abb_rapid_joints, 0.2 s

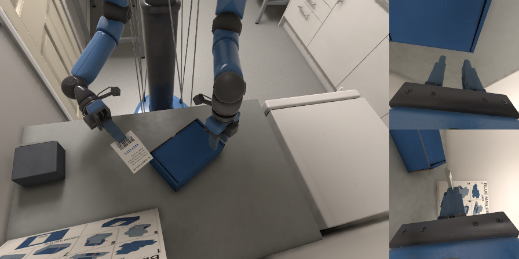R joints 35 -12 93 83 -63 -5, 490 -257 143, 85 49 -18, 16 8 98, 0. L joints -23 25 81 -6 -99 45, 575 34 150, 14 5 -99, -40 91 -1, 36. Torso joints 839. Base. Camera 846 -206 756, -46 25 -85, 29 95 12
T_ROB_R: MoveAbsJ [34.5,-12.4,93.2,83.0,-63.3,-4.8], vmax, fine, tool0;
T_ROB_R: g_MoveTo 0.2;
T_ROB_L: MoveAbsJ [-22.6,24.7,81.2,-6.0,-99.4,45.1], vmax, fine, tool0;
T_ROB_L: g_MoveTo 36.0;
Set_torso [839.4];
Set_base [0.0,0.0,0.0];

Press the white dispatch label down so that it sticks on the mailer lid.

T_ROB_R: MoveAbsJ [22.0,-15.1,95.4,84.5,-51.4,-3.9], vmax, fine, tool0;
T_ROB_R: g_MoveTo 0.0;
T_ROB_L: MoveAbsJ [-23.0,24.8,81.3,-6.4,-100.6,47.7], vmax, fine, tool0;
Set_base [-0.1,-0.1,0.0];
